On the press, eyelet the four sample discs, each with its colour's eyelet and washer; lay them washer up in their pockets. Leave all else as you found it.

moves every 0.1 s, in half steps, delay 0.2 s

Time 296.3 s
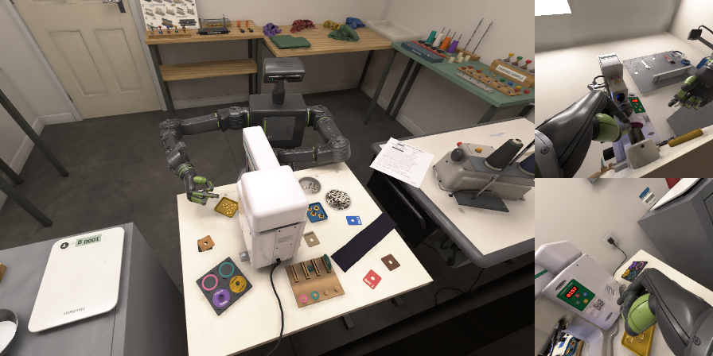C547 R462661380595517476475500403000t521544580i517548625m506544574r490540566l478539560e393672483 L498668408474515405499599515000t515458624i517447626m507455564r490458558l479459552e584664449

Lt501495499i500506498
Lt500498499i500502499
Lt500501500i500499500
Lt500504500i500497500
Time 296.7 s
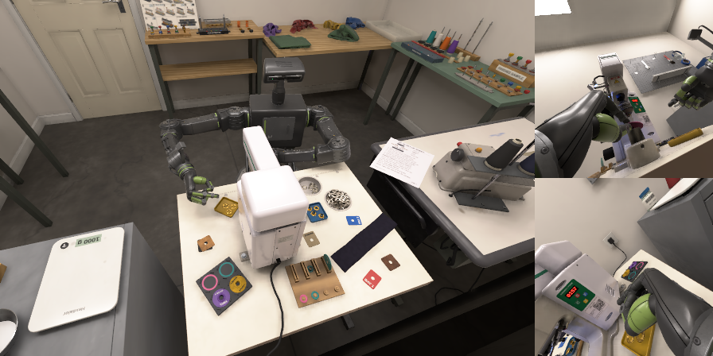C547 R462661380595517476475500403000t521544580i517548625m506544574r490540566l478539560e393672483 L498668408474515405499599515000t515458624i517446626m507455564r490458558l479459552e584664449

Lt500506500i500496500
Lt500510500i499493499m500501505r500502503l500501502
Lt500508500i499495499m500500504r500502504l501502503
Lt500504500m500500503r500503504l500501505
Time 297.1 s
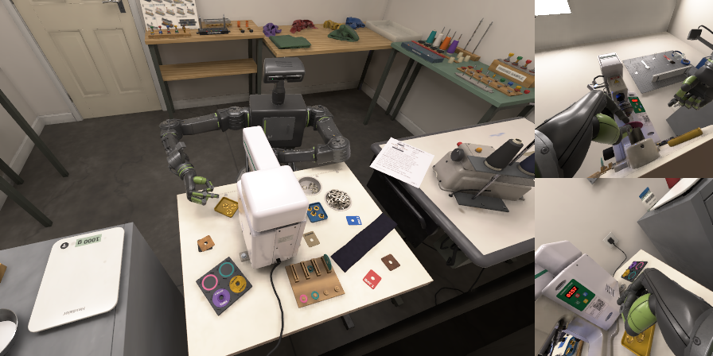C547 R462661380595517476475500403000t521544580i517548625m506544574r490540566l478539560e393672483 L498668408474515405499599516000t515463624i517443626m507455564r490458558l478459552e584664449

L502498503m500500502r500501503
L505498511t500499500m500500502r500500502l500500503
L508498521501500502500r500500502e506518499
L515494524507498500500m500500502r500500502l501500502e516524499
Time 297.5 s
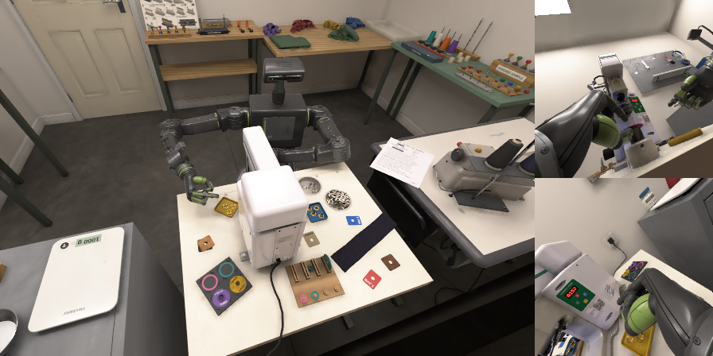C547 R462661380595517476475500403000t521544580i517548625m506544574r490540566l478539560e393672483 L498668408474515405499599516006t515468624i516439625m507456569r490461563l478461557e584664449

L521488522513498501500i500501500m500500502
L529482520520498502500r500499501
L537474517527496502500m499500502r500499501
L541472517532496502500
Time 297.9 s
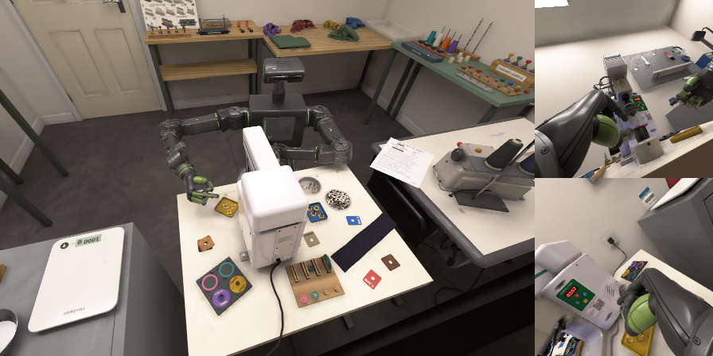C547 R462661380595517476475500403000t521544580i517548625m506544574r490540566l478539560e393672483 L502667413475521406498597523005t515467624i516439625m507456571r490461565l479461559e587667450

L540474515532496502500m500500502
L537474514529496501500e525474510
L535476514527496502500
L529480513522498501500e522478510
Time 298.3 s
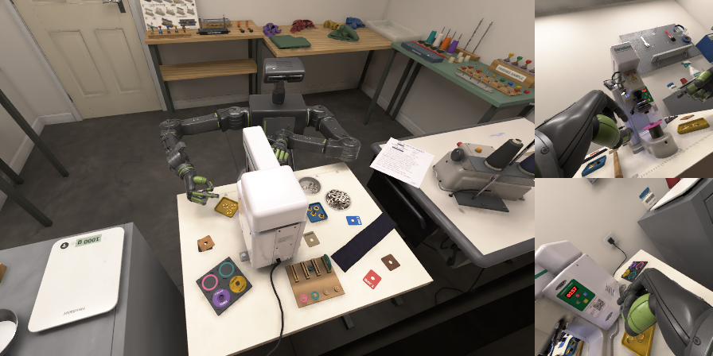C547 R462661380595517476475500403000t521544580i517548625m506544574r490540566l478539560e393672483 L510662416477542413496589545005t515467624i516439625m506456573r490460566l479461560e594664451

L521488508514498500500e512478509
L510492505e505484504
Lm500501501
hold
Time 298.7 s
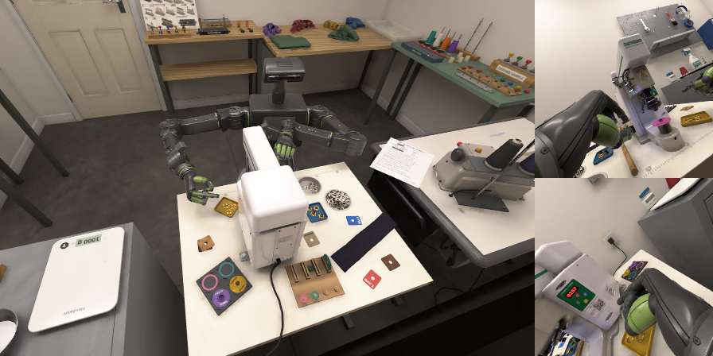C547 R462661380595517476475500403000t521544580i517548625m506544574r490540566l478539560e393672483 L515660419477554419494582556005t515467624i516439625m507456574r490460566l479461560e599659454

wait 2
Li500499500
Lt500505501i499493502
Lt499518503i498479503
Lt500533502i499468501
Lt500537498i500465497
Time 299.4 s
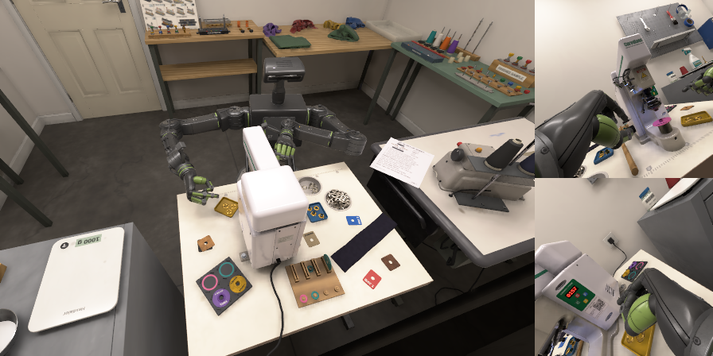C547 R462661380595517476475500403000t521544580i517548625m506544574r490540566l478539560e393672484 L515659419478554419494582556009t515470625i515435626m507457575r490460566l479461560e599658454

Lt501528496i501475496
hold
Lt500506498
hold
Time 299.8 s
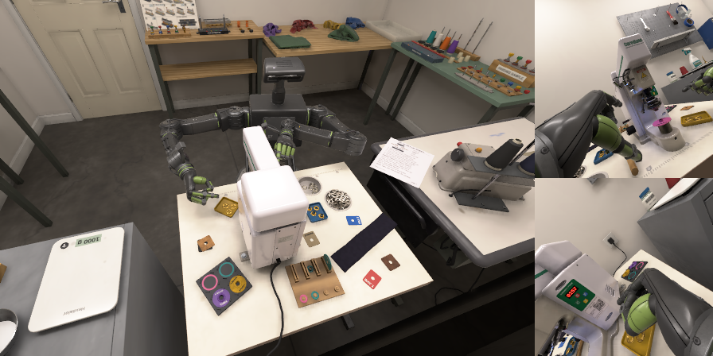C547 R462661380595517476475500403000t521544580i517548625m506544574r490540566l478539560e393672484 L515659419478554419494582556068t515509624i515397625m507457575r490460566l479461560e599658454

L504498500502500499500t500495501i500505501
L520492495505496497500t500485501i500512501
L542484488508492495500t500484498i500512500
L566476478514488492500t500487495
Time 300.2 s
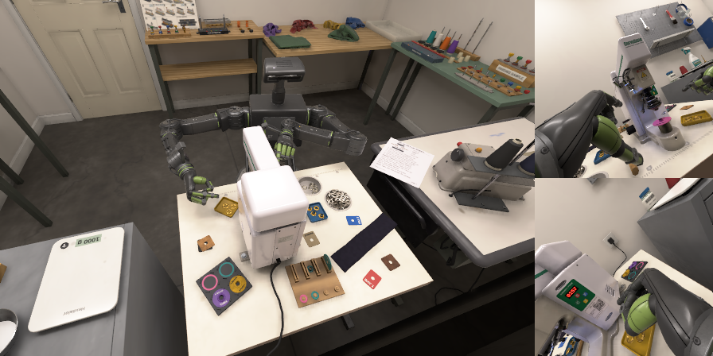C547 R462661380595517476475500403000t521544580i517548625m506544574r490540566l478539560e393672484 L516659419478555419494582557066t515509624i515401626m507457575r490460566l479461560e599658454

L584472471519484488500t500489488i500508488e560476531
L593470468520482487500t500489485i500512482e561472537
L597470463523482488500t501488488i501510484e557478538
L597472459524484490500t501487493i501509492e550488535
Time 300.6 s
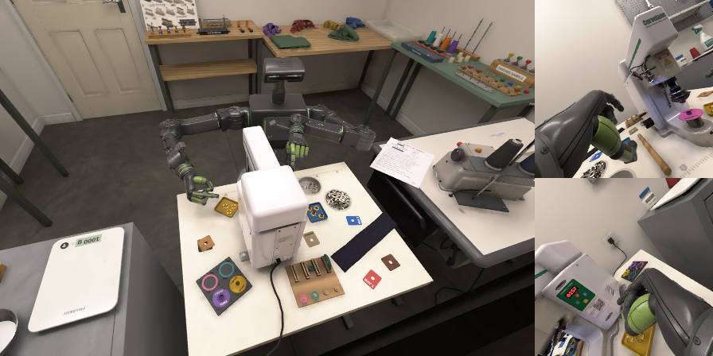C547 R462661380595518476475500403000t521544580i517548625m506544574r490540566l478539560e393672483 L531655414490565425494575566038t516490616i515416620m507457575r490460566l479461560e609655459

L596478454525484491500t500496499i500499501e543492532
L593484449526484496500t500498499i501504499m500500498r500500499l500500498e533494527
L592488443528484499500t500499500i501506500m500499500r500500501l500501500e524496520
L591492438529484501500i501506499r500500501e515498512
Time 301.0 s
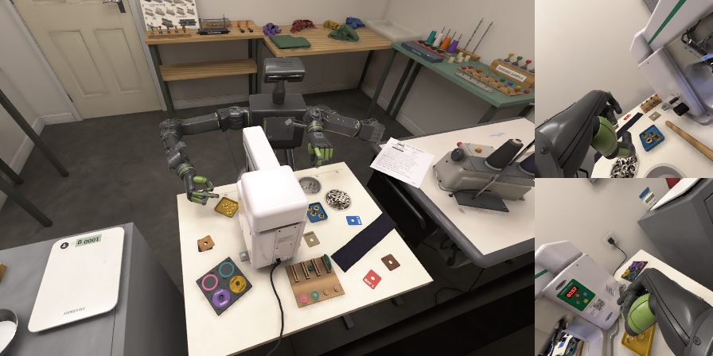C547 R462661380595517476475500403000t521544580i517548625m506544574r490540566l478539560e393672483 L553651405503579438490562578023t516478607i516424609m507457575r490460566l479461560e620652466

L592496436528486504500i500504500m500500501r500500501l500500501e506498506
L592498440528488506500t500501499i500501499e510500508
L599500450526490507500t500498499i500503499m500500498r500500498l500499499
L606500462522494510500t500500499i500501500m500500499r500500499l501500500
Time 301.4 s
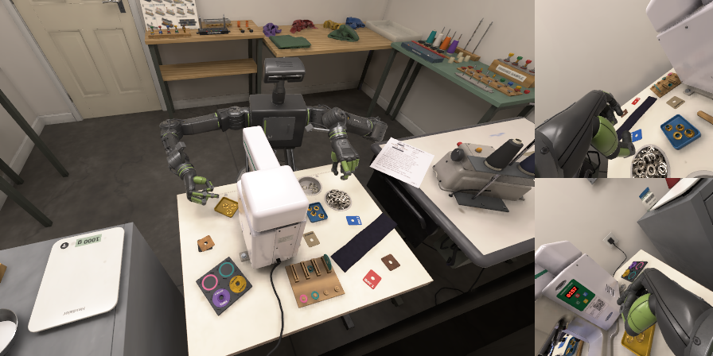C547 R462661380595517475475500403000t521544580i517548625m506544574r490540566l478539560e393672484 L573650392507591458480542588019t517477607i517431608m507456575r490460566l479461560e624651470

L610500472522496512500t500498499i500503499m500500498r500500498l501500499
L610498481519498512500t501499501i500499501m500500501r500500501l500500501
L611498490517500513500
L612498498516502514500t500500501
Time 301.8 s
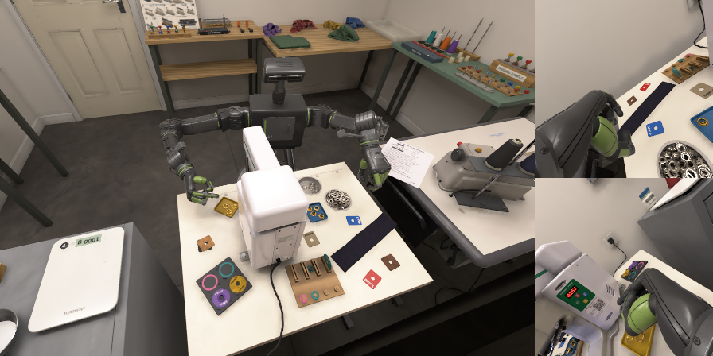C547 R462661380595518476475500403000t521544580i517548625m506544574r490540566l478539560e393672484 L596651385500597476473524593016t517476605i517433607m507456573r490460565l479461559e626652472

L612498506515504512500i500499500e514492519
L609498508514504510500
L599496507512504511500
L573498504508504509500
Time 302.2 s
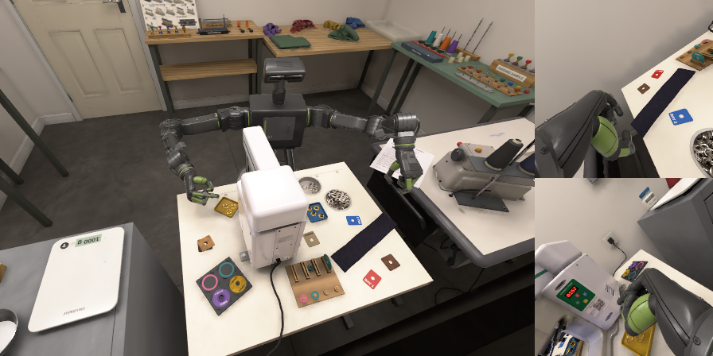C547 R463661380595518476475500403000t521544580i517548625m506544574r490540566l478539560e393672484 L620651386490599488474509596017t517475607i517431608m507456574r490460566l478461560e629652475

L547498504506502506500
L524498504
hold
hold
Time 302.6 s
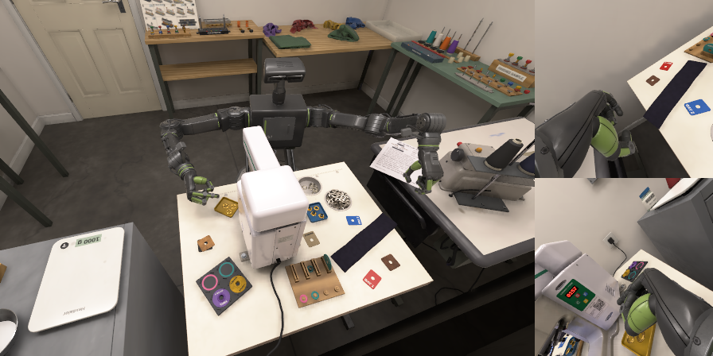C547 R463661380595518476475500403000t521544580i517548625m506544574r490540566l478539560e393672484 L633652387483598494476501597017t517475607i517431608m507456574r490460566l478461560e627648474

hold
hold
R501488502e500488500 L501488502e500488500
R499470503e500470500 L501470502e500472500
R499454503e500458500 L498454501e500458500
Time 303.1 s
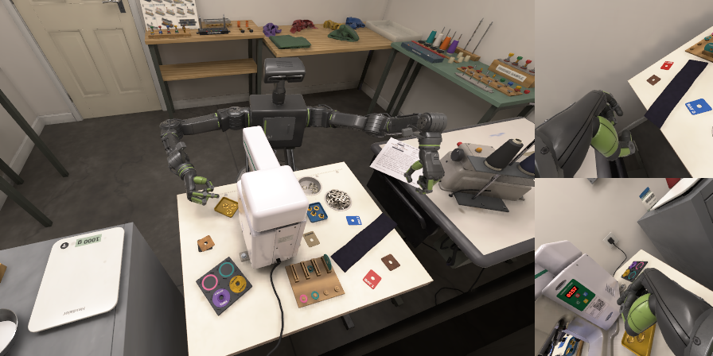C547 R463661380595518476475500403000t521544580i517548625m506544574r490540566l478539560e393672484 L634652387484598494476502597017t517475607i517431608m507456574r490460566l478461560e627648474

R499452503e500454500 L498452501e500454500
R501454502e500454500 L501454502e500456500
R501464502e500462500 L501464502e503466501
R501480502e500480500 L501480502e502482503
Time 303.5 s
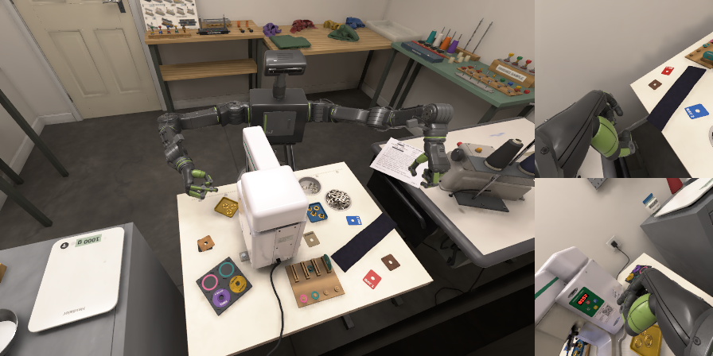C547 R462652380595518476475500403000t521544580i517548625m506544574r490540566l478539560e393664484 L633642387484598494476502597017t517475607i517431608m507456574r490460566l478461560e627640474

hold
hold
L499496503
hold
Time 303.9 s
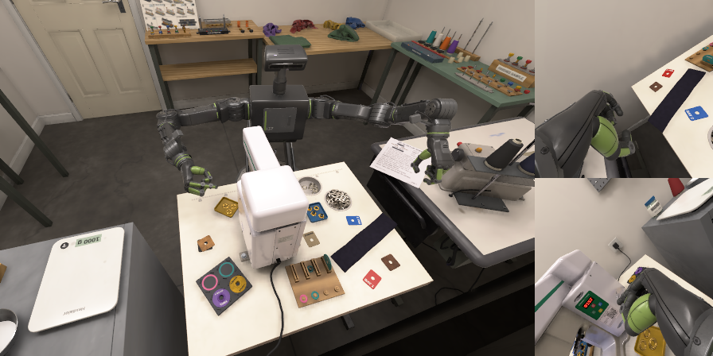C547 R463649380595518476475500403000t521544580i517548625m506544574r490540566l478539560e393659484 L634639387484598494476502597017t517475607i517431608m507456574r490460566l478461560e627635474

hold
B502501494
B507504483
B514507469
B520510456
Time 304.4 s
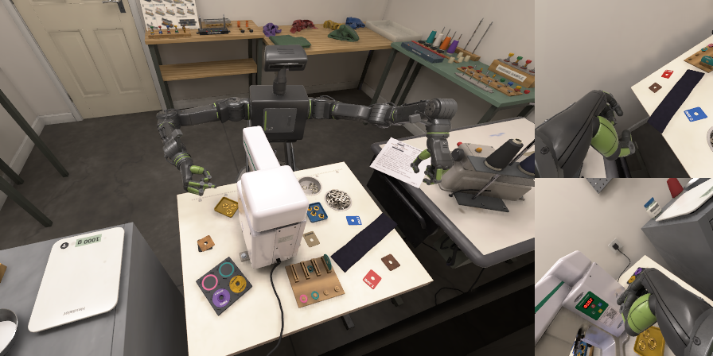C547 R461648380595517474474500403000t521544580i517548625m506544574r490540566l478539560e393659484 L632639385484598494477502597017t517475607i517431608m507456574r490460566l478461560e627635473

B524512444
B527514436
B530514430
B532515426
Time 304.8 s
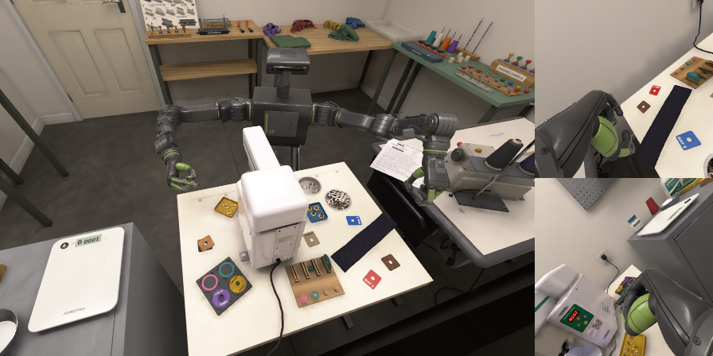C547 R445648381590518461460500408000t521544580i517548625m506544574r490540566l478539560e392659493 L615639362483598497491502600017t517475607i517431608m507456574r490460566l478461560e623635453

B532515426
B530514430
B528513435
B524512444
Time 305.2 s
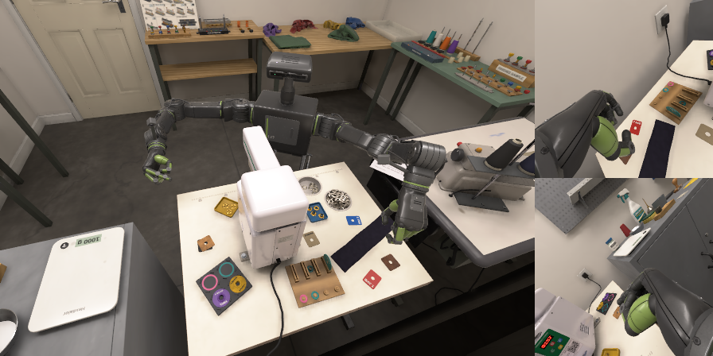C547 R421649388580518442441500419000t521544580i517548625m506544574r490540566l478539560e394659508 L583639331483598501513501599017t517475607i517431608m507456574r490460566l478461560e611635419

B520510455
B514507467
B508504480
hold
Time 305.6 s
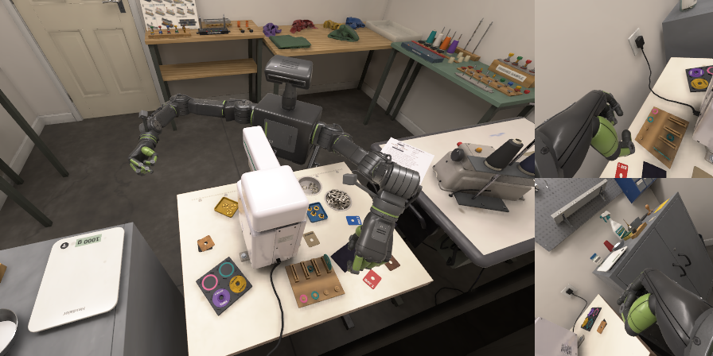C547 R405648395569518430429500429000t521544580i517548625m506544574r490540566l478539560e398659520 L555639314483598504529501596017t517475607i517431608m507456574r490460566l478461560e596635394

hold
hold
hold
hold
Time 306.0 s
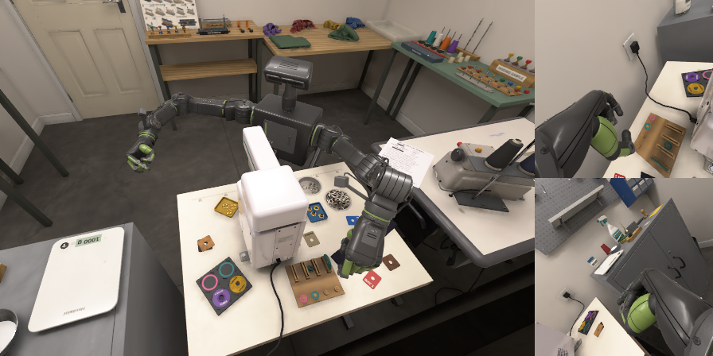C547 R403648397568517429428500431000t521544580i517548625m506544574r490540566l478539560e399659522 L552639313483598504531502595017t517475607i517431608m507456574r490460566l478461560e592635390

L494514494504504502500
L485530491506510506500
L473550484506514506500
R501496502 L466566479506514506500
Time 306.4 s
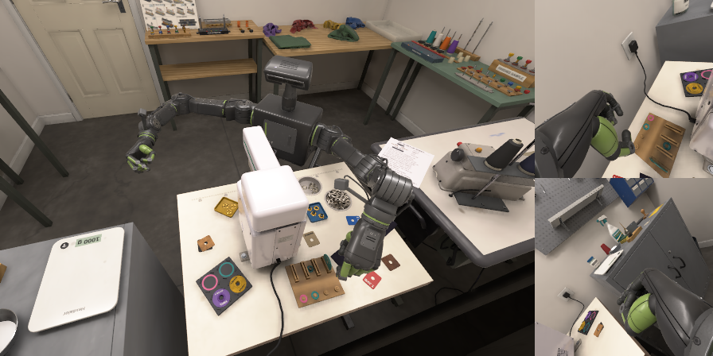C547 R403648397568518429428500431000t521544580i517548625m506544574r490540566l478539560e399659522 L550641312482598506533500594017t517475607i517431608m507456574r490460566l478461560e591636390

L459576476505508504500
L456578475501500502500
L458572479496494498500
L462564481492490495500
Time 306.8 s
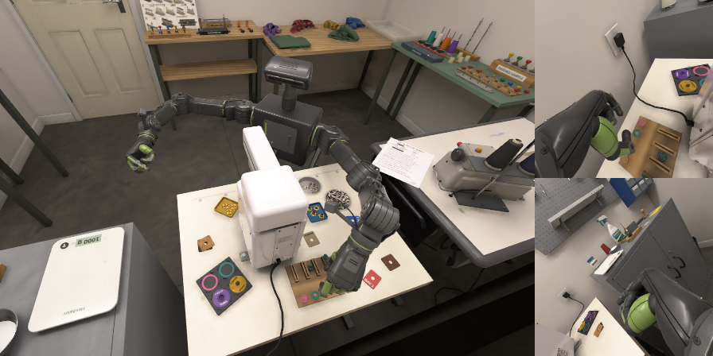C547 R402648397568518429428500431000t521544580i517548625m506544574r490540566l478539560e399659522 L542656307479597511540498592017t517475607i517431608m507456574r490460566l478461560e586641387

L473548486491488494500
L481532493492490495500
L492514498
hold
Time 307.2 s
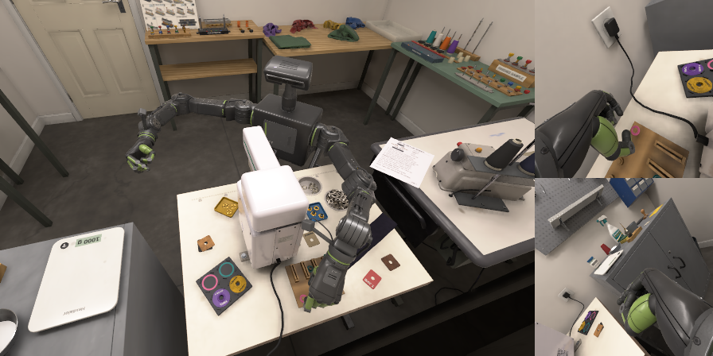C547 R402648397568518429428500431000t521544580i517548625m506544574r490540566l478539560e399659522 L535669303483598505533501594017t517475607i517431608m507456574r490460566l478461560e584650385

hold
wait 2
L503516505
L504534507e524518501
L505548504
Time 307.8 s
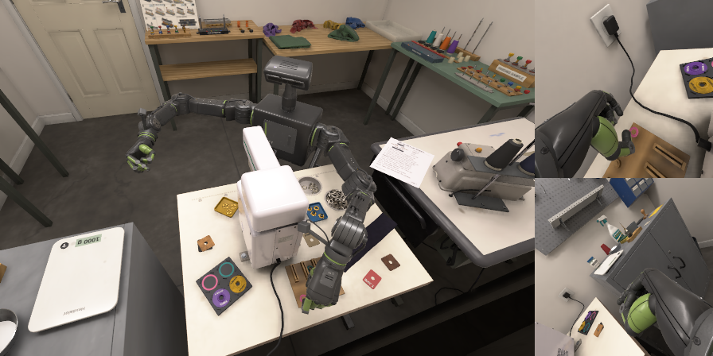C547 R402648397568518429428500431000t521544580i517548625m506544574r490540566l478539560e399659522 L534670302483598504532502595017t517475607i517431608m507456574r490460566l478461560e585651385

L502552503
L501544502
L501528502
L501512502
